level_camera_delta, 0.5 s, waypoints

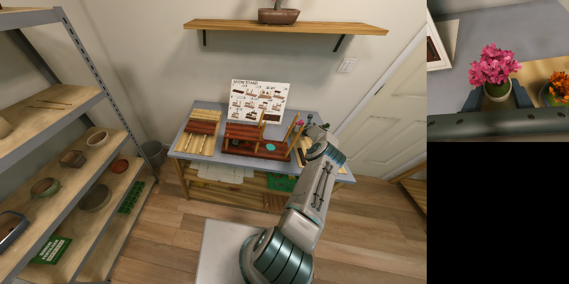R 610 692 779, 19 65 74, 97 0 -24, 45. Base. Camera 721, 0 73 69, 100 0 0

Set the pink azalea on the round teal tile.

R434368484482477503498 B500500500
